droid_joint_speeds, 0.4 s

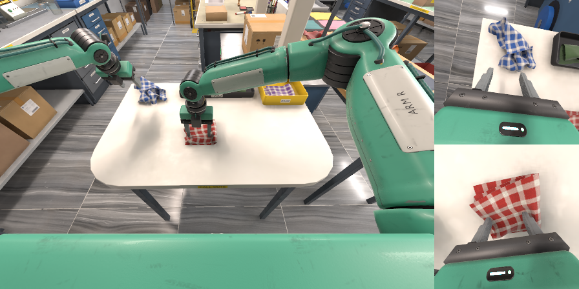R joints 103 6 -112 89 104 -69 78, 553 74 16, 0 3 -100, 0 -100 -3, 70. L joints 104 54 -104 92 78 -64 42, 730 359 120, 50 1 -86, 0 -100 -1, 60. Torso joints 525. Base. Head 0 52. Camera 130 2 489, 61 0 -79, 0 -100 0

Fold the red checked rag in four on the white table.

[0.03, 0.01, 0.03, 0.01, 0.02, -0.03, 0.00, 0.36, 0.00, 0.00, 0.00, 0.01, 0.00, 0.00, 0.00, 0.46, 0.000, 0.000, 0.000, 0.000, 0.00, 0.00]
